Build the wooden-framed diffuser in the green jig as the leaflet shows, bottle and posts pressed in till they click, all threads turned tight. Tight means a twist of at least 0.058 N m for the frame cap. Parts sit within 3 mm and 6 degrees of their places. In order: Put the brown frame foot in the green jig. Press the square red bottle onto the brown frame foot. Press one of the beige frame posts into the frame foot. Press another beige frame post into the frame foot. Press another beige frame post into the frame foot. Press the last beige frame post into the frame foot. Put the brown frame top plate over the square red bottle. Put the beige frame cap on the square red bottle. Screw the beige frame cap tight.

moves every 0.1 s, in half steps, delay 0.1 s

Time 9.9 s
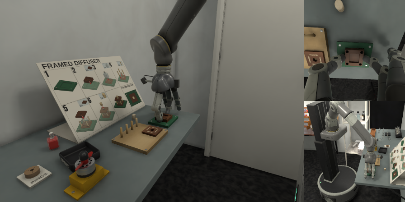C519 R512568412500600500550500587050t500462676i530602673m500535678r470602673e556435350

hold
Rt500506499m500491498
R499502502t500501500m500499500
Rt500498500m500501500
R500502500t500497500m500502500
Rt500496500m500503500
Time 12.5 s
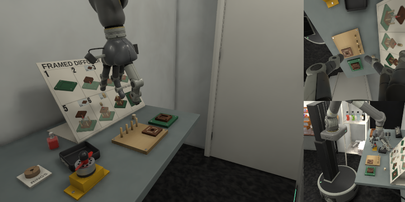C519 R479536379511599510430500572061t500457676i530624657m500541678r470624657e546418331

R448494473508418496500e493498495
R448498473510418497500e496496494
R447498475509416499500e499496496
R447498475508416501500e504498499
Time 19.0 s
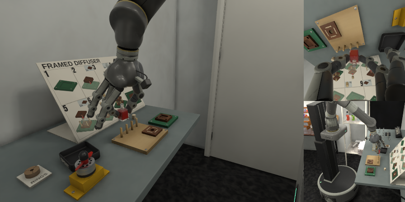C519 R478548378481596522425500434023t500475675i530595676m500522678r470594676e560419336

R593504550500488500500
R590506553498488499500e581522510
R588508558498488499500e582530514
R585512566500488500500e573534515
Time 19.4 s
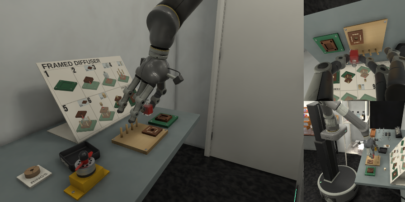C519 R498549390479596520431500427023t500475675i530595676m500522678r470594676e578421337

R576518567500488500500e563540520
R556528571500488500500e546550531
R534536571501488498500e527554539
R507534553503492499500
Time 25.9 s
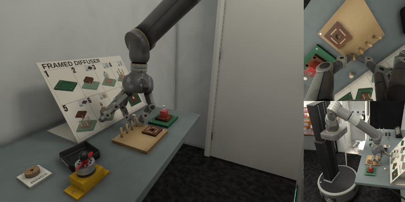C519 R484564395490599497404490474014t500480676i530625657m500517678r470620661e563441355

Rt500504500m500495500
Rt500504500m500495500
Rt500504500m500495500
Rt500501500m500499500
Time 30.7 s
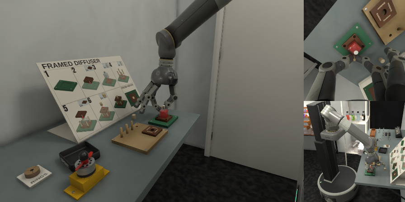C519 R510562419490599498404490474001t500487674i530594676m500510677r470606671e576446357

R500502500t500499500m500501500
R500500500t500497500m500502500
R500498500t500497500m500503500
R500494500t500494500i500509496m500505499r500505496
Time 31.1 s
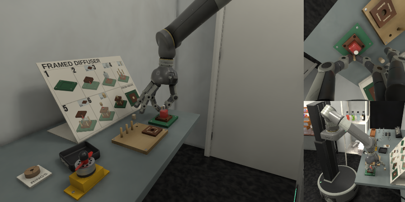C519 R510562419490599497404490474006t500484675i530594676m500514678r470606671e576446357

R498484499t500494501i500519490m500506500r500510493
R498472499t500497501i500520488r500511492
R501462498t500498501i500516489m500502501r500511491e508486490
R498460495i500512490r500506495
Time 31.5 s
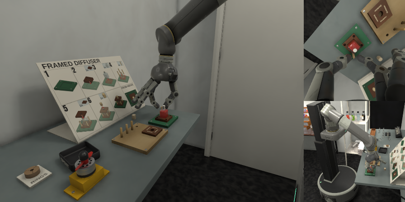C519 R510558419490599497404490474017t500479675i530613666m500519678r470616664e576444356

R479466476i500509493r500509492
R455474452r500507493
R439484438i500503498r500505496
R434494430r500505496
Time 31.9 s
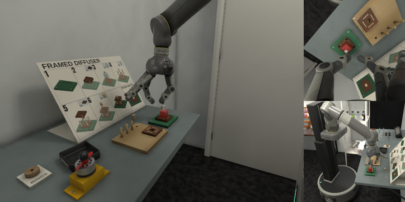C519 R503551412490599498404490474018t500478676i530624657m500519678r470620661e575439353

R432502429e471484492
R432508429r500503497
R435518431
R440528436
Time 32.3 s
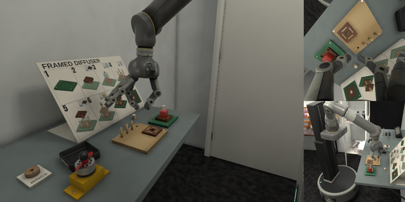C519 R488552396490599498404490474018t500478676i530625657m500519678r470624657e568435350

R460540456
R482548479
R496542494
R500530500
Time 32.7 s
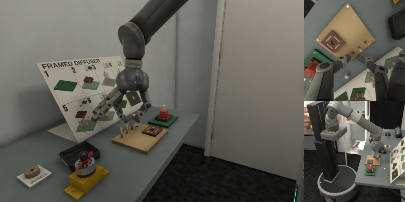C519 R481561388490600497404490474018t500478676i530625657m500519678r470625657e560436352

R500514500
hold
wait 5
Rt500505500m500495500
hold
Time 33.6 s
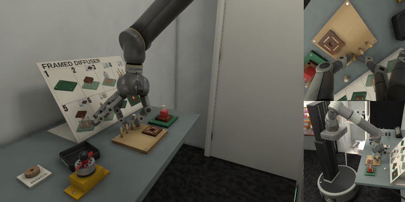C519 R481564388490599497404490474018t500478676i530625657m500519678r470625657e560438353

R499500502t500505500m500495500
Rt500505500m500494500
R500500500t500505500m500495500
Rt500505500m500494500
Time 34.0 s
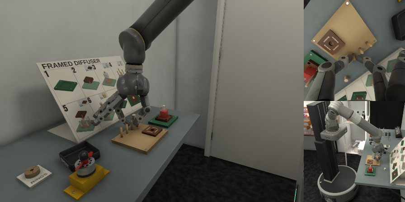C519 R481564388490599497404490474007t500484676i530625657m500514678r470625657e560438353

Rt500508497i500499501m500487494r500497502
Rt500516492i500495504m500473485r500493506
Rt500523487i500491507m500464477r500492506
Ri500492506m500465479r500492506
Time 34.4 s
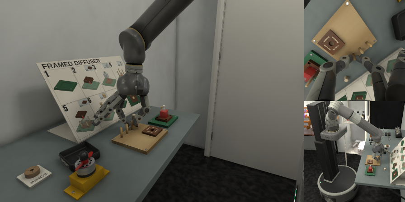C519 R481564388490599497404490474002t500486676i530623659m500511678r470621659e560438353

Rt500523488i500492506m500464479r500492506
Ri500492505r500492505
Ri500492505r500492505
Ri500492505r500492505
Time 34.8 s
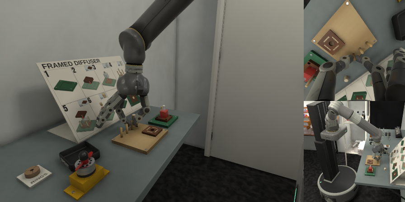C519 R481564388490599497404490474000t500487675i530612667m500511678r470611667e560438353

Ri500492505r500492505
Ri500492505r500492504
R500492500i500492504r500492504
R500480500r500493503e510494497
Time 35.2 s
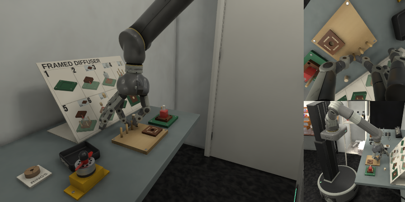C519 R481564388490599497404490474000t500487675i530602673m500511678r470601673e560438353

R509470503
R524464511i500497501
R543466522
R565474532
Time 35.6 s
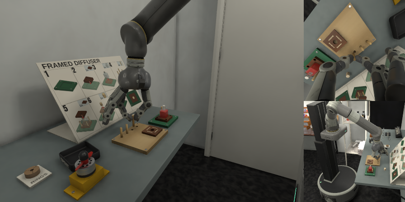C519 R483558389490599498404490474000t500487675i530596675m500511678r470595676e563436351

R580484539
R585490543
R581498541e553504495
R574504537
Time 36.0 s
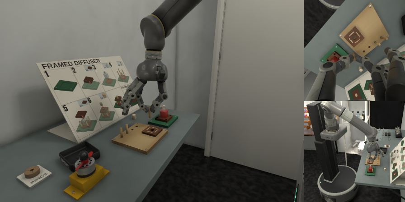C519 R500553398490599498404489474000t500487675i530595676m500511678r470595676e574433348

R561508530
R539512520
R521510512
R507504505
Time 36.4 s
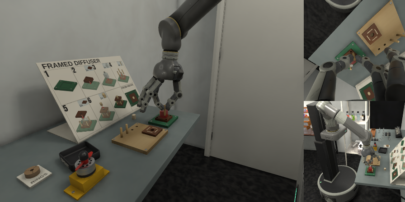C519 R513555404490599497404489474000t500487675i530595676m500511678r470595676e582435348

hold
hold
hold
hold
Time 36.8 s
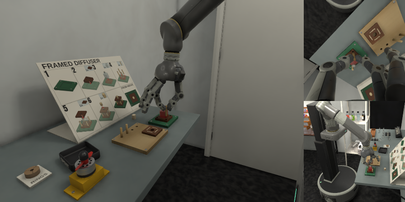C519 R514556405490599497404490474000t500487675i530595676m500511678r470595676e582435349

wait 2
R500510500
R502520501499500502500
R502522501
R502518501499500502500
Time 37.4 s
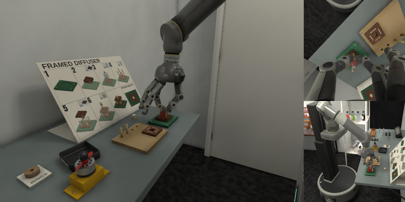C519 R514558405489599497404489474000t500487675i530595676m500511678r470595676e582436350

R500516500
R500516500
R500520500
R501522498
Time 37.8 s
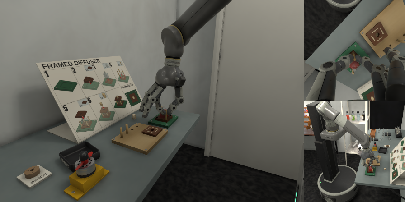C519 R514561405488599497404488474000t500487675i530595676m500511678r470595676e582438351

R501520498
hold
hold
R501508498t500511495m500480491
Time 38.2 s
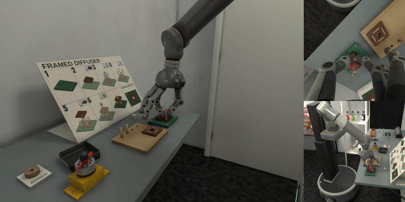C519 R514562405488599497404488474000t500487675i530595676m500511678r470595676e582439351

R501506498t500500501m500499500
R500502500t500499500m500501500
R500500500t500497500m500502500
R500498500t500496499m500502499
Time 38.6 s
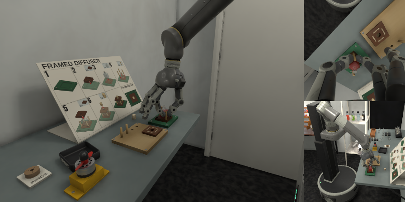C519 R514562405489599497404488474005t500486675i530595676m500514679r470595676e582439351

R499494497t500493500i500509496m500506500r500509496
R498484499t500493501i500519490m500506500r500515492
R500474500500502500500t500496501i500520488m500504500r500521488
R497466497500504500500i500516489r500519487e507486487
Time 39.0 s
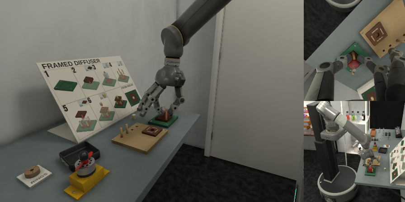C519 R514560405489599497404488474017t500479675i530608670m500519678r470606670e582438351

R490464492500508500500i500512491r500513491
R467466480500520500500i500509493r500508494
R443472463500534500500r500504496
R427482453501542498500i500502498
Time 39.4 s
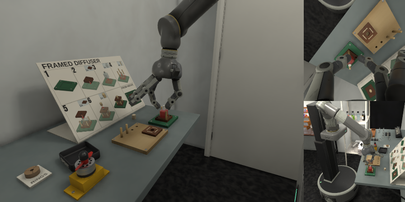C519 R509552402488599499402488486018t500479676i530623658m500520678r470623658e581433347

R421492449498544499500r500502498
R419502448498544499500r500505496
R421510449500544500500i500503497e435486492
R420518450500544500500r500503497e434494496
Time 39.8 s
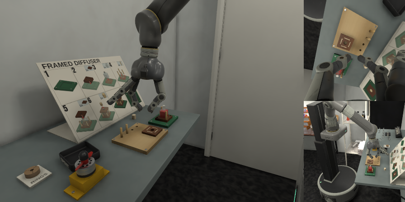C519 R491551390489599502403489520018t500479676i530622659m500520678r470623659e567427343

R429530456500542500500e431502497
R450540467500532500500e444510502
R471544479500522500500e461516508
R490538492e477516511
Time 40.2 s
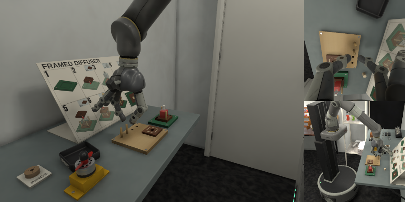C519 R478559382491599505412490547018t500479676i530622659m500520678r470625657e553427343

R496528499502502501500e490512509
R500514500e498506506
hold
hold
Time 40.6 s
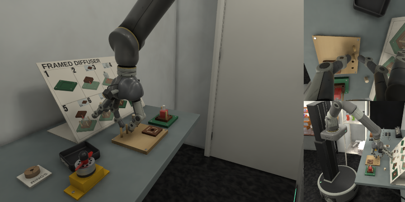C519 R477564381491599506414489550018t500479676i530622659m500520678r470625657e550430345

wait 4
Rt500505500i500502498m500495500
R501500503
Rt500505500m500495500
Rt500505500m500495500
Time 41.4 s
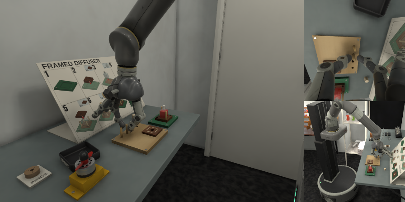C519 R477564382491599506414489549012t500482676i530622660m500516678r470625657e550430345

Rt500505500m500495500
Rt500505500m500495500
R500498500t500507496i500502498m500487494r500497502
R500496500t500516492i500498501m500474486r500493506
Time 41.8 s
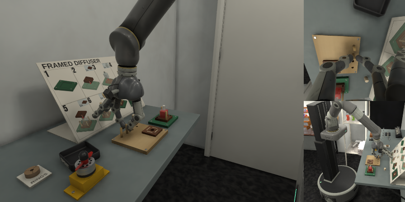C519 R477564382491599506414489549005t500485676i530621660m500513679r470625657e550430345

R501486498t500523487i500495504m500464478r500492506
R504474499500502500500t500522488i500493505m500466480r500492506
R518464498500508500500t500523489i500495504m500465480r500492506
R536458500500514500500t500522489i500497502r500492505
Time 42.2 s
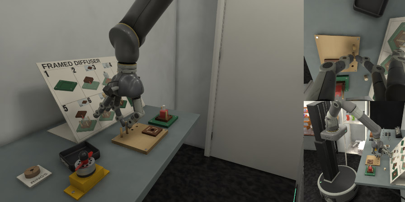C519 R477561381491599506414489550001t500487675i530613667m500511677r470616663e551428343

R557456512498524499500i500499500r500492505
R574460526498532499500r500492505
R580470539500534500500i500501499r500492505
R581478548500534500500r500492504
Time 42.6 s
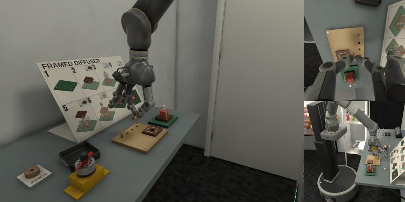C519 R489551384492599507424489564001t500487675i530604673m500511677r470607670e558420336

R581486554498534499500r500492504
R579494560498534499500r500493504e532504505
R574502562500532500500e530512513
R568510564500532500500
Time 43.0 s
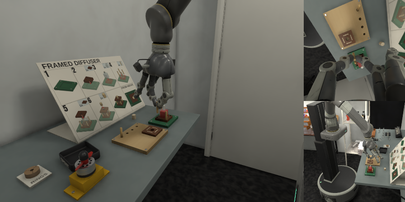C519 R507548396494599508444490582001t500487675i530603674m500511677r470597675e566418334

R556522564500534500500
R537530562501534498500
R514532543501526498500
R498526525503518499500
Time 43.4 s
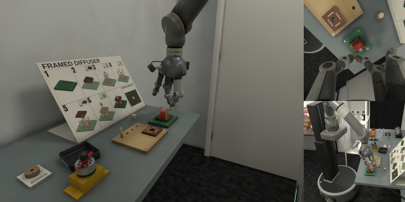C519 R520552410496600509467490594001t500487675i530603674m500511677r470595677e568423340

R492514510
hold
R498500499500500500500
hold
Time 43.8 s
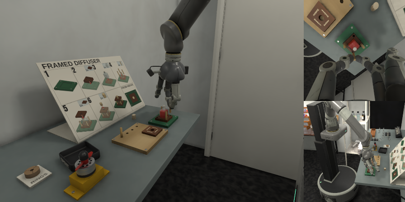C519 R519556414497599510474490596001t500487675i530603674m500511677r470595677e566426343

hold
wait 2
R500508500502500501500
R501518498
R501522498503500499500
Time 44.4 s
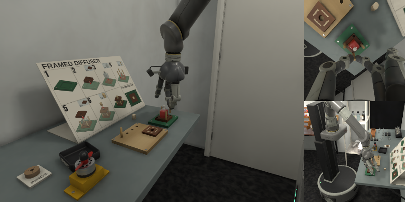C519 R519557414497599510475489596001t500487675i530603674m500511677r470595677e566426343

R500518500504500499500
R500516500
R501516498
R500520500
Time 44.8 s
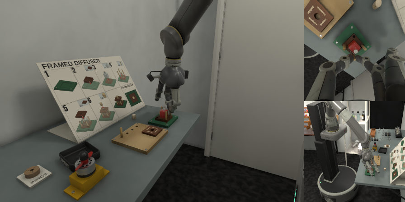C519 R519560413497599513475487596001t500487675i530603674m500511677r470595677e565427344

R501522498
R501518498
hold
hold
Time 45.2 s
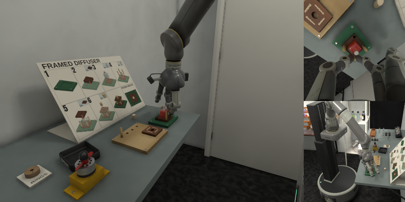C519 R519562414497599513475487596001t500488674i530603674m500511677r470595677e564428345

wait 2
R501508498t500516493i500504497m500473486
R501504498t500505498i500502499m500490496
R501502498t500499500i500501500m500501500
R500500500t500498500m500502500
R500498500t500497500m500502500
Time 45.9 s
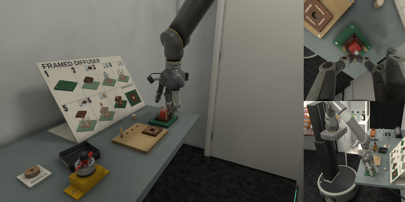C519 R519562413497599513475487596003t500486675i530603674m500513678r470595677e564428345

R500494500t500496500i500499500m500503500
R500484500t500493500i500511493m500505500r500515492
R499472497t500495501i500514491r500522487
R499458497i500513491r500522486e512482485
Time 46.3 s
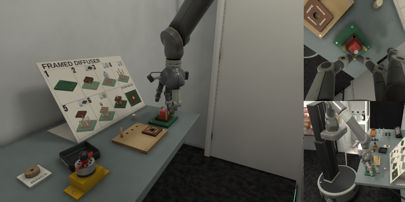C519 R519561413497599512475487596011t500482675i530604672m500517678r470598675e564427344

R494452494i500508494r500514490
R469462474t500499500i500507494r500509492
R437474450i500506495r500506495
R421484436498500499500i500505496
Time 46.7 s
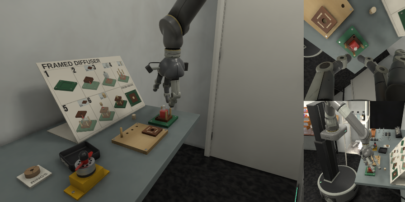C519 R516551411497599513475487596017t500479676i530618663m500519678r470620661e565422339

R420492433i500505496
R422498432i500504496
R420502433498498499500e464496489
R418506431
